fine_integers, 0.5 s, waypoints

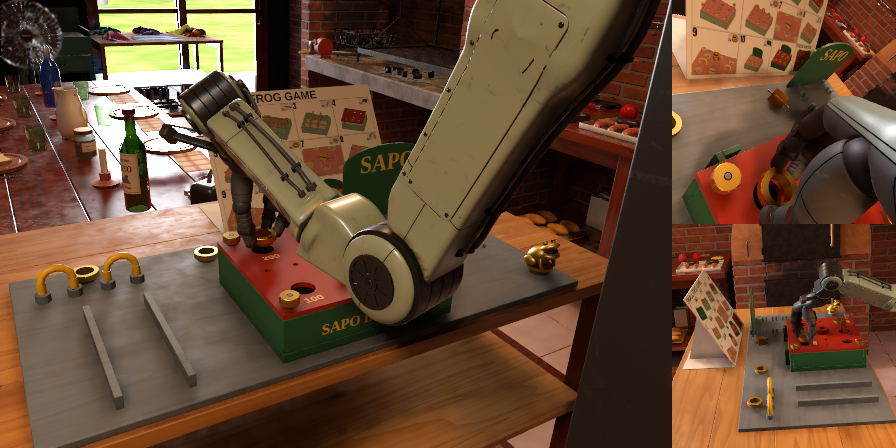R 601 160 123, 0 0 -100, 69 -73 0, 37, tips 20 26 148, 31 82 150, 8 83 149, -13 51 67. Base. Camera -288 308 522, 88 -27 -39, -28 -96 3
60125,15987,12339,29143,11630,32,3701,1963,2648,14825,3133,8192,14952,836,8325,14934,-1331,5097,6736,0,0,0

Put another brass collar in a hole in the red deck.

60213,15881,11102,29117,11622,54,2226,2156,4963,14256,2965,7128,14674,781,7135,14536,-1329,5102,6728,19,0,-13
